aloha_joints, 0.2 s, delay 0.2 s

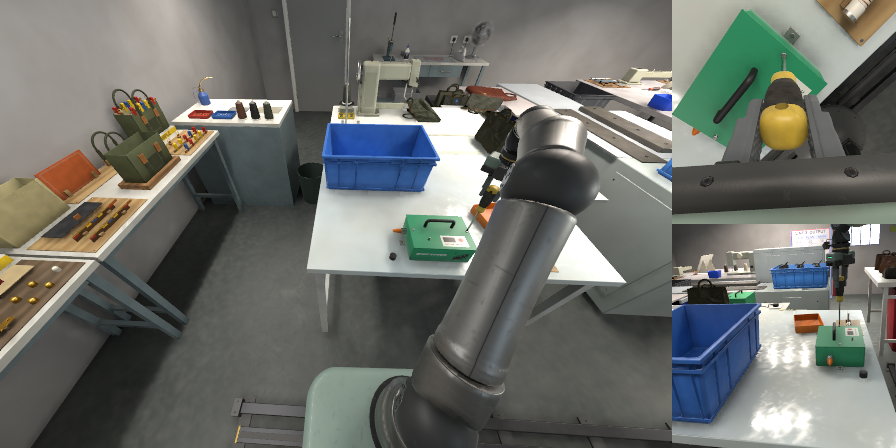R joints 29 39 -3 63 2 78 14, 580 -321 258, 0 0 -100, -72 -69 0, 31. Torso joints 452. Base. Camera 13 152 705, 69 2 -72, 2 -100 0
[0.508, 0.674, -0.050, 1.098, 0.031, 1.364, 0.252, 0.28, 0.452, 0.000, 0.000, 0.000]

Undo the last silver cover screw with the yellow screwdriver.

[0.396, 0.692, -0.252, 1.087, 0.157, 1.379, 1.146, 0.20, 0.452, 0.000, 0.000, 0.000]
